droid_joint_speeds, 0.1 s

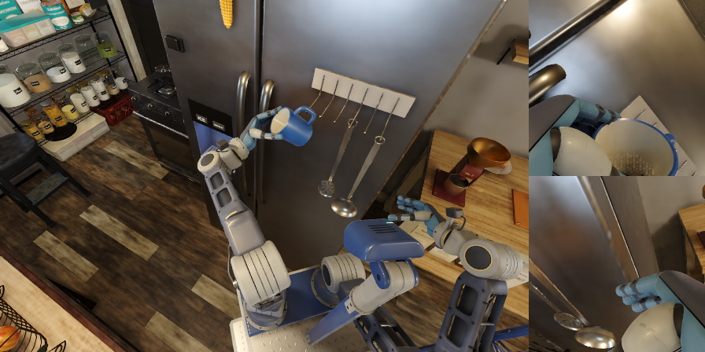R joints 5 -67 -22 110 2 79 63, 244 -222 1331, 67 61 -43, 54 -79 -28, 81, tips 13 -10 103, 18 89 104, 3 90 105, -11 90 102. L joints -26 -13 -35 112 108 85 -11, 511 32 1450, -36 -87 35, -93 30 -21, 74, tips 12 4 105, 17 -85 106, 3 -81 106, -11 -79 102. Torso joints 479. Camera -1 235 1900, 60 -20 -78, -27 -96 4

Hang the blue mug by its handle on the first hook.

[0.00, 0.00, 0.00, 0.00, 0.00, 0.00, 0.00, 0.00, 0.000, 0.000, 0.000, 0.000, 0.000, 0.000, 0.000, 0.000, 0.000, 0.000, 0.000, 0.000, -0.06, 0.24, 0.00, -0.13, 0.11, 0.09, 0.02, 0.28, 0.000, 0.000, 0.000, 0.000, 0.000, 0.000, 0.000, 0.000, 0.000, 0.000, 0.000, 0.000, 0.000]
